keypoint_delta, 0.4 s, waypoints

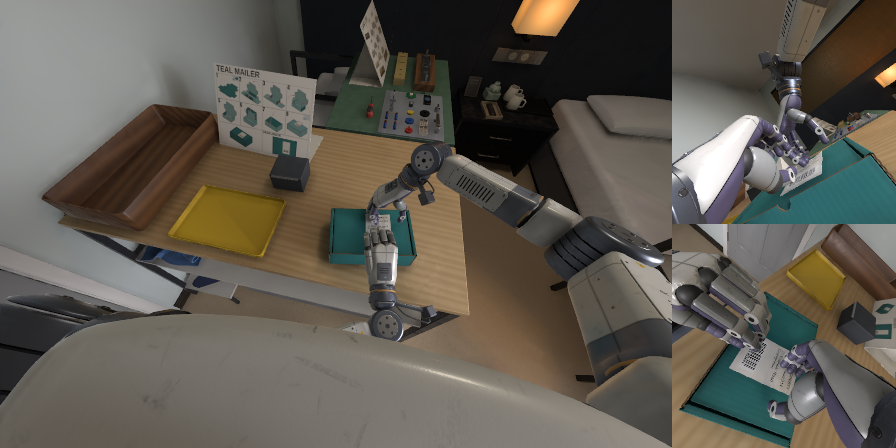R 157 566 381, 22 97 -11, -97 23 11, 52, tips 15 14 124, 21 81 125, 4 79 125, -12 81 122, -27 83 109. L 127 547 302, 2 50 87, -1 87 -50, 23, tips 15 -28 124, 21 -66 125, 4 -65 125, -13 -66 122, -27 -68 110. Base. Head 11 57. Camera 1543, 0 84 54, 100 0 0

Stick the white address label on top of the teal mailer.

R502514503513493495502501496t500499501i500498500m498513503r500500500l500500500 L435489516537505489537526483t500495500i500505500m500505500r500506500l500506500 B500500500
